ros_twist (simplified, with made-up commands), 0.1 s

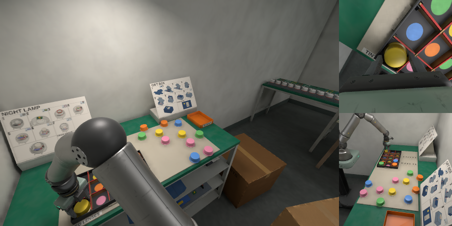R 475 277 49, 0 0 -100, 70 -71 0, 67. Base. Camera 9 103 708, 73 -45 -52, -52 -85 0

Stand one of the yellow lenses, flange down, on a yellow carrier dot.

twist: {linear: {x: 0.000, y: 0.000, z: 0.030}, angular: {x: 0.00, y: 0.00, z: 0.00}}
gripper: {position: 0.072}
cmd_vel: {linear: {x: 0.000, y: 0.000}, angular: {z: 0.00}}
